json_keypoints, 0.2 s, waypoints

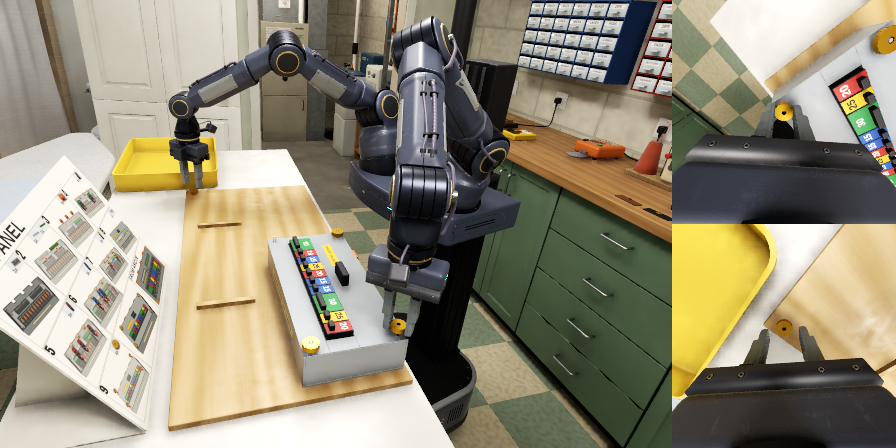R 602 -362 53, 0 0 -100, -50 87 0, 42. L 487 469 98, 0 0 -100, 56 -83 0, 25. Base. Camera 861 850 532, -48 -75 -45, -86 51 6
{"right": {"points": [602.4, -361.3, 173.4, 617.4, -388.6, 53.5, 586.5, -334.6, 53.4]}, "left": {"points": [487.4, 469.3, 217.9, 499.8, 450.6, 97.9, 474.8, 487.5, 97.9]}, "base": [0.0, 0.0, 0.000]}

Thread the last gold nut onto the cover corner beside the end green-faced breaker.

{"right": {"points": [602.0, -361.6, 146.3, 616.5, -388.7, 26.2, 585.8, -334.6, 26.4]}, "left": {"points": [487.9, 469.2, 218.3, 493.1, 460.2, 98.3, 482.0, 476.9, 98.2]}, "base": [-0.1, -0.8, 0.001]}
